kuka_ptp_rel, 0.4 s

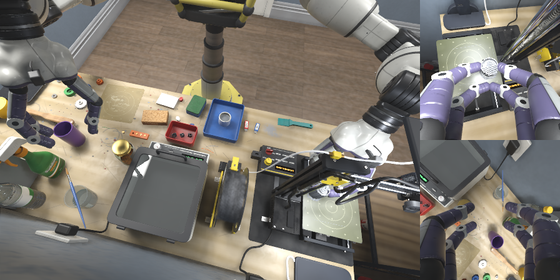R joints 87 30 -56 86 -113 102 -91, 895 -255 255, 42 9 -90, 68 -69 25, 80, tips 29 -52 235, 29 53 235, -29 52 235, -29 -52 235. L joints 65 63 -49 99 -103 77 -72, 835 539 102, 50 -20 -84, -24 -97 9, 37, tips 29 30 235, 29 -33 234, -29 -10 228, -29 9 228. Torso joints 428. Camera 1084 181 749, -44 -7 -90, -21 98 3

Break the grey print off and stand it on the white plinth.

R: PTP_REL {A1 0.00, A2 -0.03, A3 -0.01, A4 -0.06, A5 -0.01, A6 -0.02, A7 -0.03}
L: PTP_REL {A1 -0.61, A2 0.25, A3 1.06, A4 -1.79, A5 3.50, A6 -0.74, A7 -1.16}
L: GRIP(22.3)
L: SET_thumb({thumb_x 0.2, thumb_y -1.0, thumb_z -1.4})
L: SET_index({index_x 0.0, index_y -1.3, index_z 0.6})
